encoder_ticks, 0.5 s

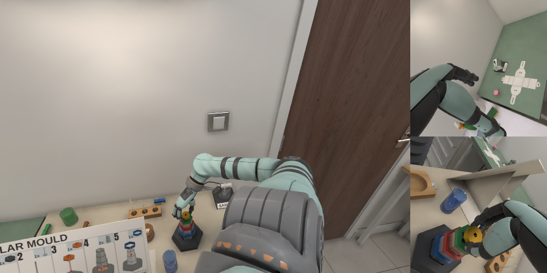R joints -19 64 -1 90 122 -70 -61, 264 -471 145, -1 0 -100, 52 85 -1, 23, tips 12 22 104, 20 57 105, 5 57 105. L joints -27 92 66 110 134 -110 53, 308 468 597, 0 0 -100, -100 0 0, 81, tips 13 10 103, 18 -89 104, 3 -90 105. Torso joints 435. Base. Head -67 33. Camera 27 -82 788, 32 -77 -55, -92 -39 0
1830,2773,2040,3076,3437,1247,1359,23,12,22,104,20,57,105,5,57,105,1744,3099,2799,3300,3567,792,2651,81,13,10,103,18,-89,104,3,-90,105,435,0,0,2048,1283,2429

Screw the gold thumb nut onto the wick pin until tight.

1682,2611,2149,3324,2718,1466,2285,8,14,35,101,19,50,104,5,50,103,1744,3100,2800,3299,3569,791,2651,81,13,10,103,18,-89,104,3,-90,105,435,0,0,2048,1284,2429
